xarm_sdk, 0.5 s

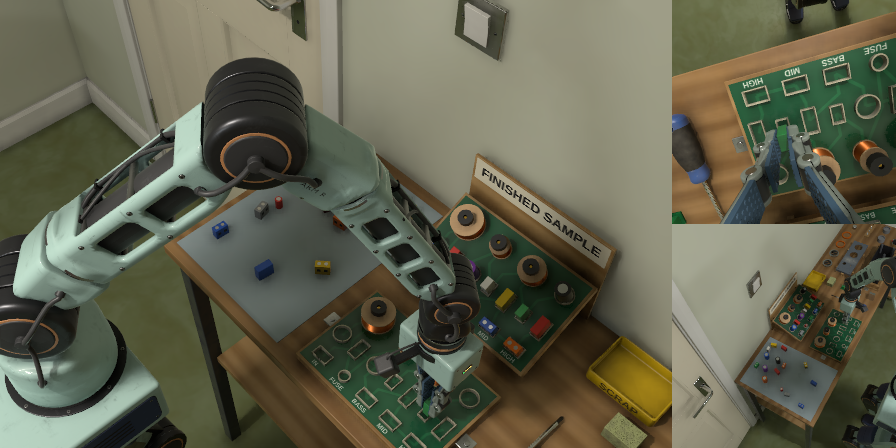R 407 -290 56, 1 0 -100, 0 100 0, 11. Base. Camera -57 -614 1131, 42 48 -77, 74 -67 -1
arm.set_servo_cartesian([406.6, -290.3, 56.1, -179.9, 0.3, 179.8])
arm.set_gripper_position(66)
base.move(0.0, 0.0, 0.0)

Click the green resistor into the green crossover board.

arm.set_servo_cartesian([406.4, -289.1, 60.4, -179.9, 0.3, 179.8])
arm.set_gripper_position(2)
base.move(0.0, 0.1, 0.0)
